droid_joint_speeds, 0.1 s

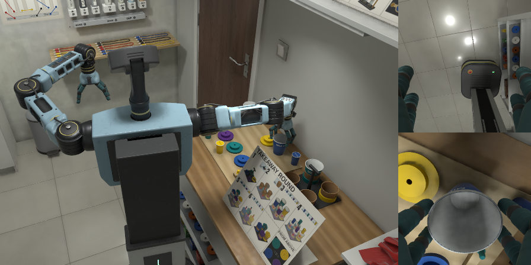R joints 45 87 -72 55 -76 67 -68, 321 -697 94, 0 0 -100, -84 -54 0, 72, tips 19 -42 131, 19 46 132, -19 45 132, -19 -44 131. L joints 105 38 -93 85 -79 97 -43, 524 181 330, 0 0 -100, 0 -100 0, 112, tips 19 66 131, 19 -66 131, -19 -66 131, -19 66 131. Torso joints 761. Base. Camera -946 48 1207, 77 -19 -61, -23 -97 2

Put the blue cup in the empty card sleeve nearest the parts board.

[0.00, 0.00, 0.00, 0.00, 0.00, 0.00, 0.00, 0.46, 0.000, 0.000, 0.000, 0.000, -0.025, 0.000, 0.000, 0.000, 0.000, 0.000, 0.000, 0.000, 0.00, 0.00, 0.00, 0.00, 0.00, 0.00, 0.00, 0.00, 0.000, 0.000, 0.000, 0.000, 0.000, 0.000, 0.000, 0.000, 0.000, 0.000, 0.000, 0.000, 0.000, 0.000, 0.000, 0.00]
